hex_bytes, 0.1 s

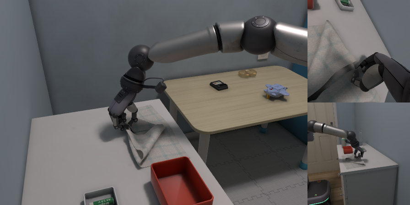R -72 444 625, 19 98 11, -84 22 -50, 0, tips 15 30 91, 16 43 92, 6 36 59, -8 34 53. Camera 1240, 0 50 87, 100 0 0

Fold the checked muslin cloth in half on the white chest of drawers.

7F87D77A7800800800FFA800800800800800800800800800800800800
